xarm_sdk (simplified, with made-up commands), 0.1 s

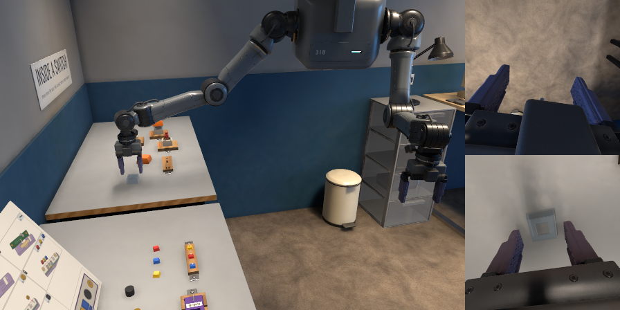R 235 -812 51, 0 0 -100, -20 98 0, 61. L 495 194 89, 0 0 -100, 0 -100 0, 94. Base. Camera 1476 -327 643, -92 -6 -39, -6 100 -2
right.set_servo_cartesian([235.0, -812.2, 51.3, -180.0, -0.2, -168.7])
right.set_gripper_position(551)
left.set_servo_cartesian([495.2, 194.0, 89.5, -180.0, 0.0, 0.0])
left.set_gripper_position(850)
base.move(0.0, 0.0, 0.0)

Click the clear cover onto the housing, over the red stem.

right.set_servo_cartesian([235.5, -813.4, 43.8, -179.7, -0.1, -168.6])
left.set_servo_cartesian([494.6, 193.6, 88.9, -180.0, 0.0, 0.0])
base.move(0.0, -0.1, 0.0)
